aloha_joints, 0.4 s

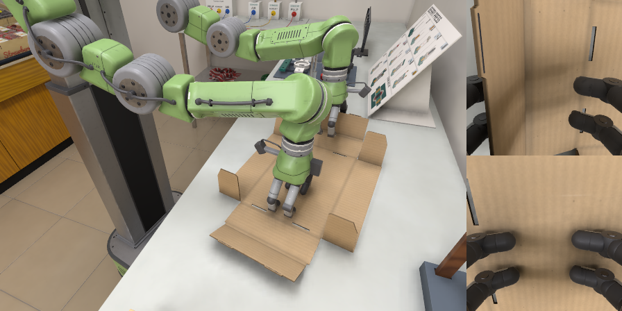R joints -14 20 36 41 140 119 65, 588 -67 850, 1 0 -100, 1 100 0, 46, tips 18 -31 130, 18 31 129, -18 31 130, -18 -32 129. L joints 4 4 54 44 148 116 -133, 592 208 879, 14 -11 -98, -1 -99 11, 49, tips 18 32 130, 18 -33 131, -18 -33 131, -18 31 130. Torso joints 739. Base. Camera 715 -486 1319, -43 66 -62, 85 53 -3
[0.078, 0.071, 0.940, 0.771, 2.582, 2.028, -2.314, 0.39, 0.018, 0.032, 0.130, 0.018, -0.033, 0.131, -0.018, -0.033, 0.131, -0.018, 0.031, 0.130, -0.249, 0.345, 0.623, 0.721, 2.441, 2.074, 1.128, 0.37, 0.018, -0.031, 0.130, 0.018, 0.031, 0.129, -0.018, 0.031, 0.130, -0.018, -0.032, 0.129, 0.739, 0.000, 0.000, 0.000]

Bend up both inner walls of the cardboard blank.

[0.003, 0.069, 1.029, 0.774, 2.501, 2.156, -2.305, 0.37, 0.018, 0.032, 0.130, 0.018, -0.030, 0.130, -0.018, -0.031, 0.130, -0.018, 0.032, 0.130, -0.247, 0.354, 0.602, 0.713, 2.454, 2.055, 1.136, 0.37, 0.018, -0.031, 0.132, 0.018, 0.032, 0.131, -0.018, 0.032, 0.132, -0.018, -0.032, 0.131, 0.738, 0.000, 0.000, 0.000]
